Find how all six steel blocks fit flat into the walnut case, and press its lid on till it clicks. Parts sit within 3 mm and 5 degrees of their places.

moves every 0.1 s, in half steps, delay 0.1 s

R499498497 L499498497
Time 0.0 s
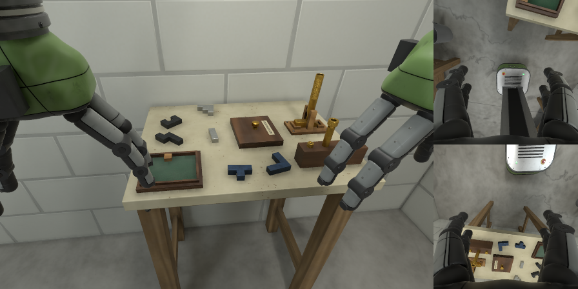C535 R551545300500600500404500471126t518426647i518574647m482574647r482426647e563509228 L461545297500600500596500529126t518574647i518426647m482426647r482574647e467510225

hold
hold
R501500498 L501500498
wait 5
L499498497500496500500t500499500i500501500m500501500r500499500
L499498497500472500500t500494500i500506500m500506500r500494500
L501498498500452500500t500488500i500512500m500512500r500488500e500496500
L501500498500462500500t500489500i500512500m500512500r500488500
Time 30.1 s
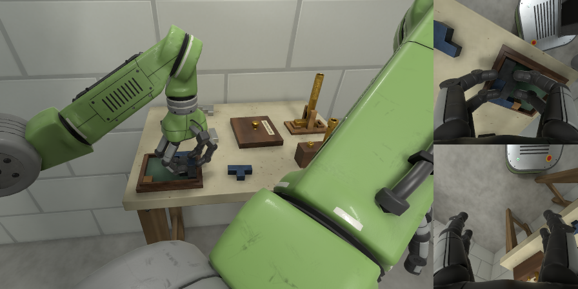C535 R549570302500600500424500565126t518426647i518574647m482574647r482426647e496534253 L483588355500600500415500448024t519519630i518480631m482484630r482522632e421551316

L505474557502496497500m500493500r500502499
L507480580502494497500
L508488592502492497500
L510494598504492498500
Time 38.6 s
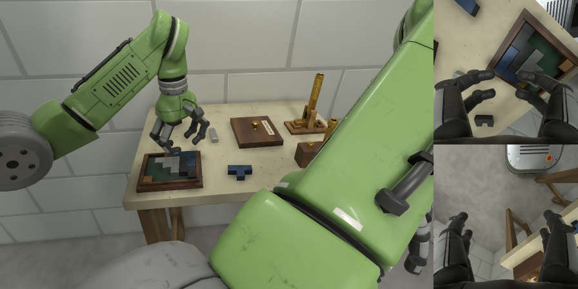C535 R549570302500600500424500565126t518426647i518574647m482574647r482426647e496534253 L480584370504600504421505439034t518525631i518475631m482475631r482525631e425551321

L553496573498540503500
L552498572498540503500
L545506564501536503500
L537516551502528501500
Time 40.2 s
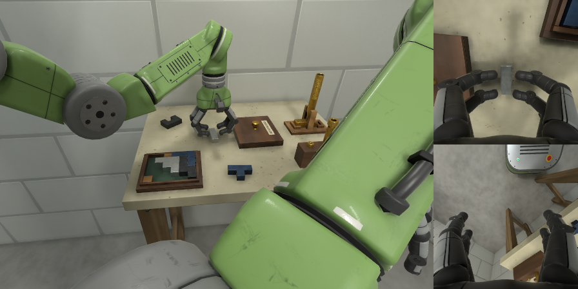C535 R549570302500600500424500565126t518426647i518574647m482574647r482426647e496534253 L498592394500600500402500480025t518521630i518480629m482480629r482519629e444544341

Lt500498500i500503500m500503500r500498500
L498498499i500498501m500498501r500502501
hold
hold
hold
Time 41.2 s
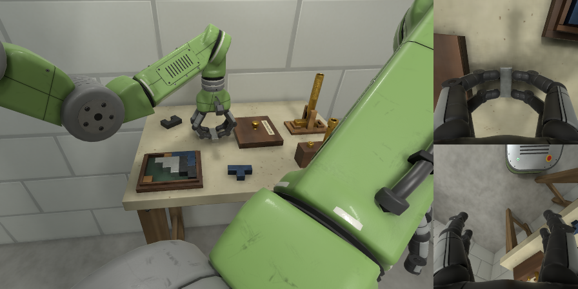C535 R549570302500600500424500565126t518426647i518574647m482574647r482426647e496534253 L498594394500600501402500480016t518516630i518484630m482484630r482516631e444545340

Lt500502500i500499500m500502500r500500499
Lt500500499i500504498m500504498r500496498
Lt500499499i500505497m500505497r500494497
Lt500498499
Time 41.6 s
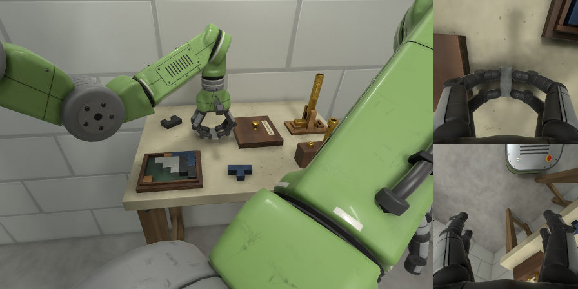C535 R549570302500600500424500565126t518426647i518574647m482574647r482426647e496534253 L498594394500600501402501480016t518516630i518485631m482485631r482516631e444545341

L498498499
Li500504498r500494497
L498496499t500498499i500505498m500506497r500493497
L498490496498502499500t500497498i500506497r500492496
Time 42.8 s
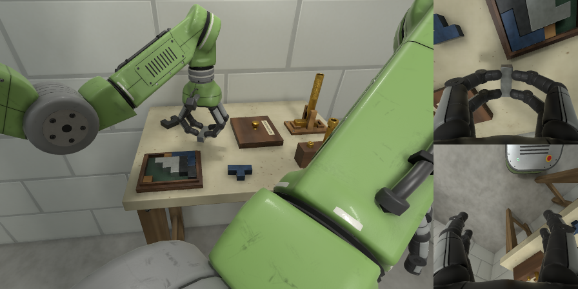C535 R549570302500600500424500565126t518426647i518574647m482574647r482426647e496534253 L490583377501600501407501538014t518516630i518486630m482486630r482515631e434545329

L469500433499566502500
L469500433499568502500
L469500433499568502500
L469500433500566500500
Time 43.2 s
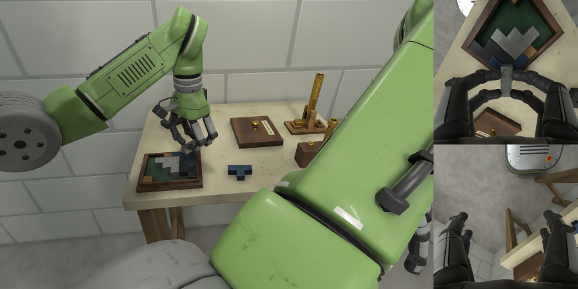C535 R549570302500600500424500565126t518426647i518574647m482574647r482426647e496534253 L484583365500600500432500573014t518516630i518486630m482486630r482515631e427545322

L469502433500564500500
L471502437499560502500
L476502445499554502500
L480506460499542502500
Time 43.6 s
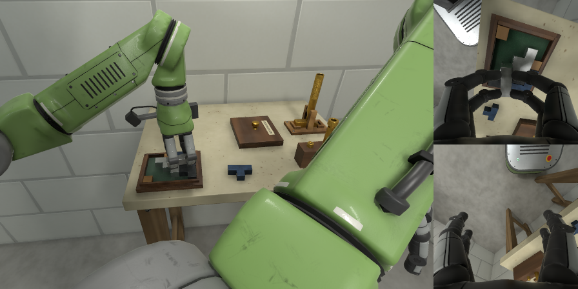C535 R549570302500600500424500565126t518426647i518574647m482574647r482426647e496534253 L478584352500600501472499596014t518516630i518486630m482486630r482515631e417544313

L486512473500528500500
L492512483498514499500
hold
hold
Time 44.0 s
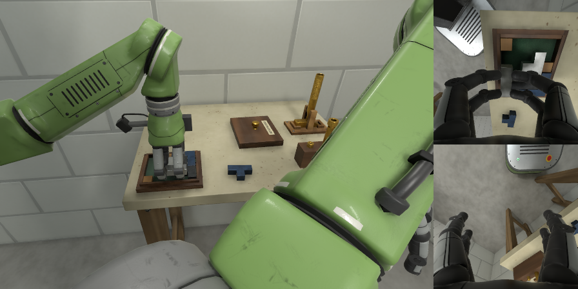C535 R549570302500600500424500565126t518426647i518574647m482574647r482426647e496534253 L476586346500600500490500600014t518516630i518486630m482486630r482515631e411544310

hold
L498502499
L498506499500498500500
L498510499
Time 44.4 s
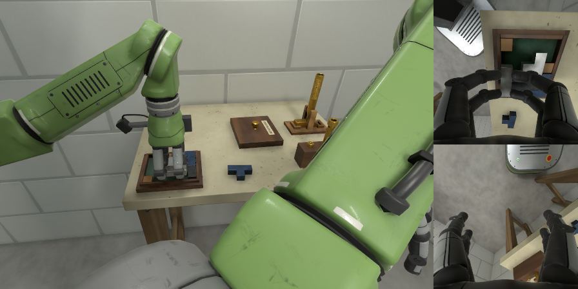C535 R549570302500600500424500565126t518426647i518574647m482574647r482426647e496534253 L476586346500600500490500599014t518516630i518486630m482486630r482515631e411544310

L498510499
L498510499
L498510499
L501508498500498500500
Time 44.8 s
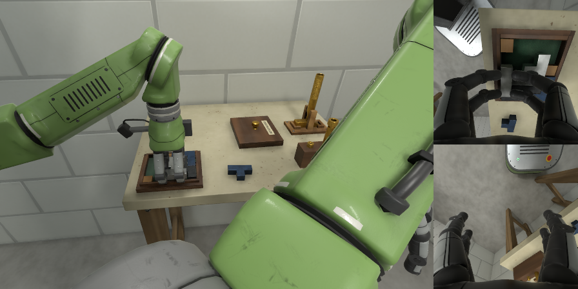C535 R549570302500600500424500565126t518426647i518574647m482574647r482426647e496534253 L476589346500600500489500599014t518516630i518486630m482486630r482515631e411545310

L499506497
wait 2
L500498500
hold
L498500499t500496497i500507496m500508496r500491495
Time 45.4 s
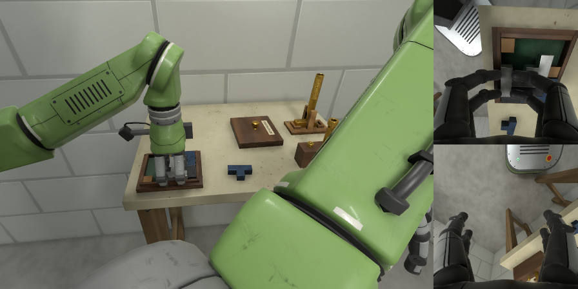C535 R549570302500600500424500565126t518426647i518574647m482574647r482426647e496534253 L476590346500600500488500599014t518516630i518486630m482486630r482515631e411546310

Lt500499499i500503499m500503499r500497498
Lt500501500i500499500m500499500r500501500
Lt500502500
Lt500503500i500497500m500497500r500502500
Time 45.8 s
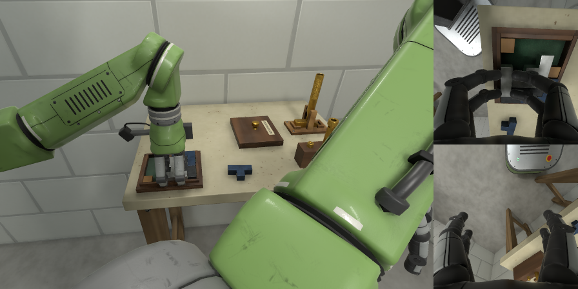C535 R549570302500600500424500565126t518426647i518574647m482574647r482426647e496534253 L476591346500600500488500599014t518516630i518486630m482486630r482515631e411546310

Lt500505500i500493500m500494500r500505500
Lm500494500r500505500
hold
Lt500500501
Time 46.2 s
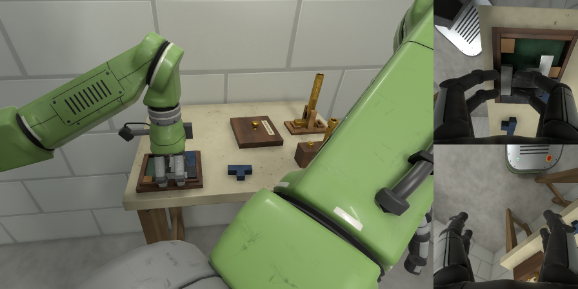C535 R549570302500600500424500565126t518426647i518574647m482574647r482426647e496534253 L476590346500600500488500599025t518521630i518480630m482480630r482520631e411546310

Lt500500501
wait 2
L500496500
L503486499
L507476500
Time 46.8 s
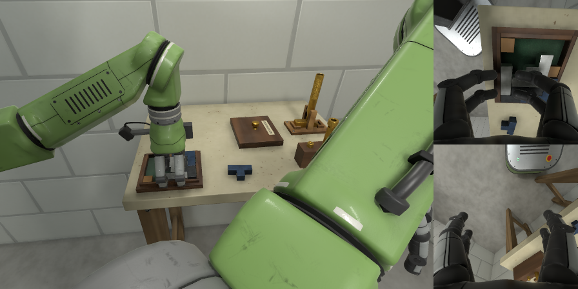C535 R549570302500600500424500565126t518426647i518574647m482574647r482426647e496534253 L476590346500600500488500599026t518521631i518479630m482479630r482521631e411546310

L529470506500502500500
L554470512500504500500
L578480518500506500500
L595490521500508500500
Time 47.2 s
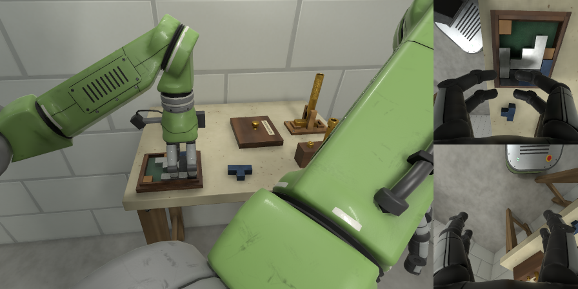C535 R549569302500600500424500565126t518426647i518574647m482574647r482426647e496534253 L485584348500600500490500600026t518521631i518479630m482479630r482521631e417544313

L601496523500508500500
L597500523501508498500
L584508520501506498500
L569514515501506498500
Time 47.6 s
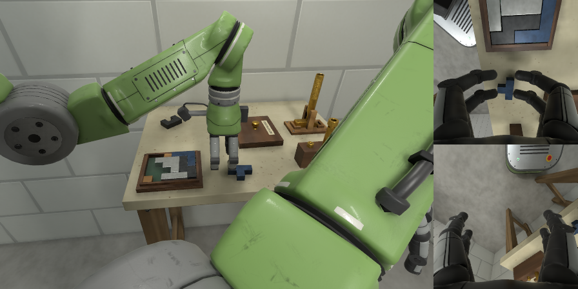C535 R549570302500600500424500565126t518426647i518574647m482574647r482426647e496534253 L506584353499600500496500600026t518521631i518479630m482479630r482521631e436542322

L546518510
L525520506
L508514503
hold
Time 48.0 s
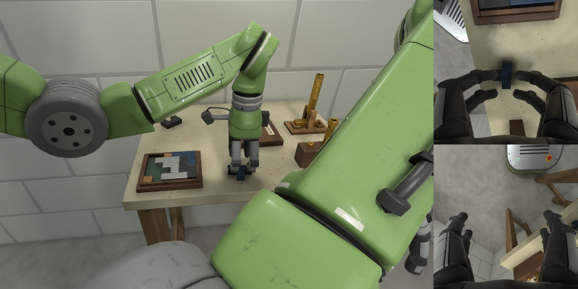C535 R549570302500600500424500565126t518426647i518574647m482574647r482426647e496534253 L515588355499600500498500600026t518521631i518479630m482479630r482521631e446541326

hold
hold
hold
hold
L497514501499500497500
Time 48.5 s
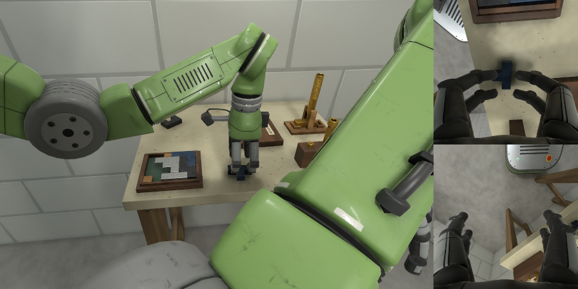C535 R549570302500600500424500565126t518426647i518574647m482574647r482426647e496534253 L515588356500600500498500600026t518521631i518479630m482479630r482521631e446542325

L494526501
L494524501
L497516501
L500508500
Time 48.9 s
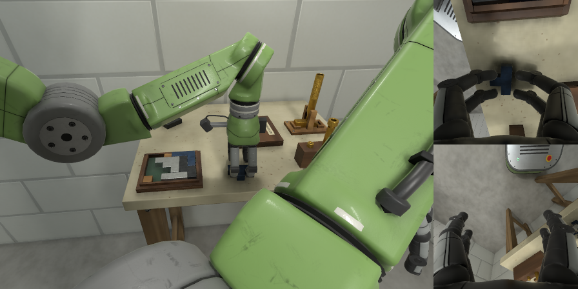C535 R549570302500600500424500565126t518426647i518574647m482574647r482426647e496534253 L514593356500600500498500600026t518521631i518479630m482479630r482521631e444543325

L498504499
hold
hold
hold
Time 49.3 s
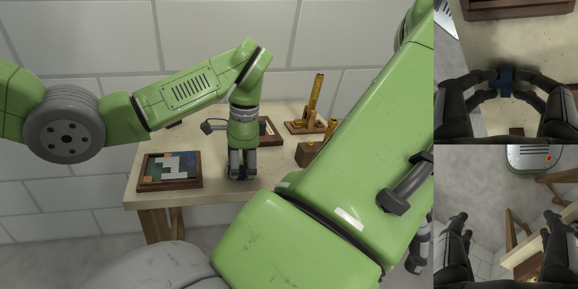C535 R549570302500600500424500565126t518426647i518574647m482574647r482426647e496534253 L514594356501600500498500600026t518521631i518479630m482479630r482521631e444544325

L498498499
Lt500495500i500504500m500505500r500495500
hold
Lt500495500i500504500r500495500
Lt500497500i500504500m500505500r500495500
Lt500502500i500504500m500505500r500495500
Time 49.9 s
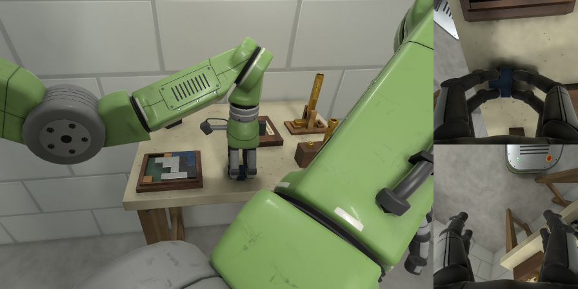C535 R549570302500600500424500565126t518426647i518574647m482574647r482426647e496534253 L514594356501600500498500600018t518517631i518482630m482483630r482517631e444544325

Li500504501m500502501r500499500
Lt500500499i500501500m500502499r500498499
Lt500496498i500504497m500506496r500494496
Li500504497
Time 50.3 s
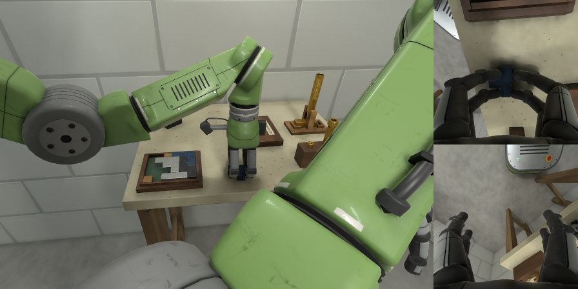C535 R549570301500600500424500565126t518426647i518574647m482574647r482426647e496534253 L514594356501600500498500600017t518518631i518485631m482485631r482516631e444544325

Lm500505498
Lm500505498
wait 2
L498498499
hold
L498496499
L498490499t500497499i500505498m500506497r500493497
L496478500m500507496r500492496
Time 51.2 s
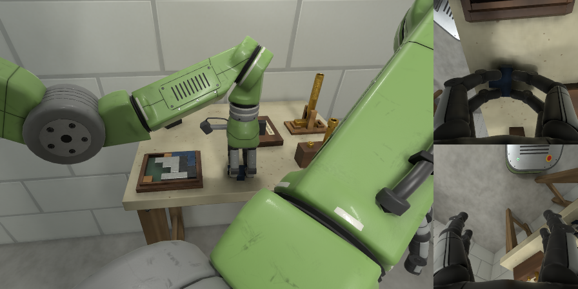C535 R549570302500600500424500565126t518426647i518574647m482574647r482426647e496534253 L514593356500600500498500600014t518515630i518486630m482486630r482515630e444544325

L482466498t500496498i500507497m500508496r500491496
L461454495500498500500i500507496m500509495r500490495
L436458493t500495497i500508496m500510495
L414472491499496502500i500509495m500511494r500489494
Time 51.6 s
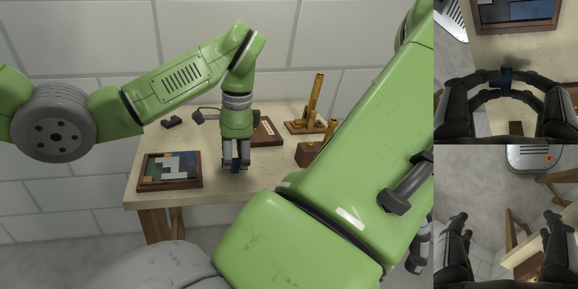C535 R549570302500600500424500565126t518426647i518574647m482574647r482426647e496534253 L509586355501600500497500600014t518515630i518486630m482486630r482515631e441543324

L401486488499496502500t500494497i500510495r500488494
L399494489499494502500
L399500489501494503500
L397502488501496503500
